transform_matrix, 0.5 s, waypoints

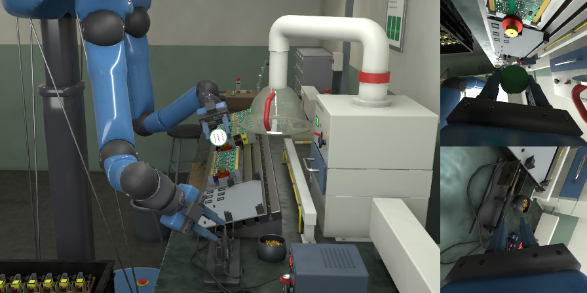R 401 -598 109, 65 40 -64, 42 51 75, 28. L 393 -138 197, 20 -86 -48, 96 7 28, 52. Base. Camera 452 -1659 608, -3 96 -28, 100 4 0
right matrix: -0.625 0.425 0.655 0.401 0.762 0.512 0.396 -0.598 -0.167 0.747 -0.644 0.109; gripper: 0.028
left matrix: 0.209 0.957 0.199 0.393 0.514 0.065 -0.855 -0.138 -0.832 0.281 -0.478 0.197; gripper: 0.052
base: 0.000 0.000 0.000

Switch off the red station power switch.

right matrix: -0.796 0.257 0.548 0.458 0.422 0.885 0.198 -0.652 -0.434 0.389 -0.813 0.101; gripper: 0.006
left matrix: 0.210 0.957 0.199 0.393 0.512 0.065 -0.856 -0.138 -0.833 0.281 -0.477 0.198; gripper: 0.030
